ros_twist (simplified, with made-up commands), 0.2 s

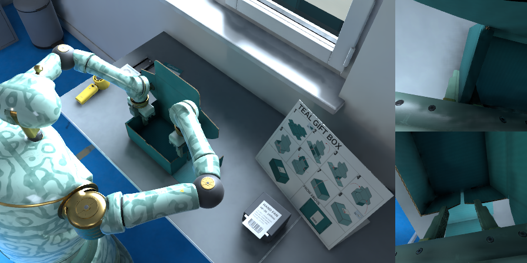R 535 -159 104, -1 -1 -100, 100 1 -1, 50. L 535 92 34, -1 0 -100, 1 -100 0, 9. Base. Camera 57 -707 1261, 40 41 -82, 71 -70 0

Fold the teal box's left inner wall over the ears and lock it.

right_twist: {linear: {x: -0.029, y: -0.068, z: 0.123}, angular: {x: -0.01, y: 0.00, z: -0.83}}
right_gripper: {position: 0.047}
left_twist: {linear: {x: 0.000, y: 0.000, z: 0.000}, angular: {x: 0.00, y: 0.00, z: 0.00}}
left_gripper: {position: 0.000}
cmd_vel: {linear: {x: 0.000, y: 0.000}, angular: {z: 0.00}}
